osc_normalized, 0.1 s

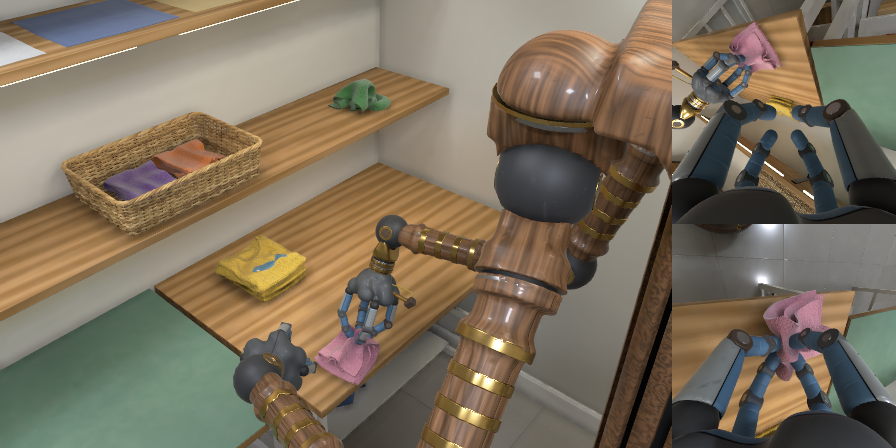R 603 26 57, 0 43 -91, 71 64 30, 16, tips 0 -16 176, 21 1 177, 2 20 177, -15 -1 177. L 568 303 209, 51 -60 -61, -26 57 -78, 37, tips 0 29 179, 29 0 179, 0 -28 179, -29 0 179. Base. Camera -220 915 1196, 59 -59 -55, -72 -70 -3

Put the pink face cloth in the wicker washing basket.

[-0.003, 0.026, 0.059, -0.018, -0.002, -0.001, 0.98, 0.000, 0.000, 0.000, 0.000, 0.000, 0.000, 0.000, 0.000, 0.000, 0.000, 0.000, 0.000, 0.000, 0.000, 0.000, 0.000, 0.000, 0.000, 0.61, 0.000, 0.000, 0.000, 0.000, 0.000, 0.000, 0.000, 0.000, 0.000, 0.000, 0.000, 0.000, 0.000, 0.000, 0.000]
